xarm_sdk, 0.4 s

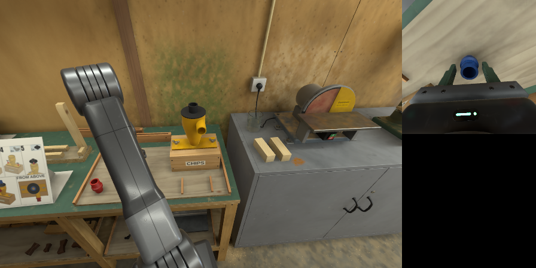R 578 106 64, 0 0 -100, 62 79 0, 62. Base. Camera -85 -24 729, 76 -23 -61, -29 -96 0
arm.set_servo_cartesian([577.8, 105.6, 63.5, -179.9, 0.2, 141.8])
arm.set_gripper_position(480)
base.move(0.0, 0.0, 0.0)

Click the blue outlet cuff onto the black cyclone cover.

arm.set_servo_cartesian([578.5, 105.8, 63.9, -180.0, 0.3, 141.7])
arm.set_gripper_position(0)
